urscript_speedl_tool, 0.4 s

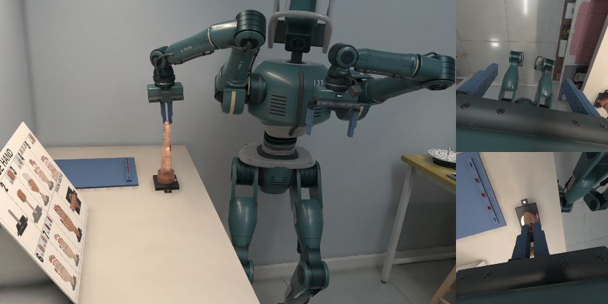R -175 366 1266, 7 99 14, 97 -10 24, 7. L 310 306 1061, 0 100 0, -100 0 -6, 110. Base. Camera 586, 3 34 94, 100 -7 0

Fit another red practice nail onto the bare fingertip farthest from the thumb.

speedl(in_tool([0.004, -0.001, -0.007, 0.00, 0.00, 0.02]), a=5) # right
rq_move(218) # right
speedl(in_tool([0.000, 0.000, 0.000, 0.00, 0.00, 0.00]), a=5) # left
rq_move(0) # left
set_base([0.000, 0.000, 0.000])
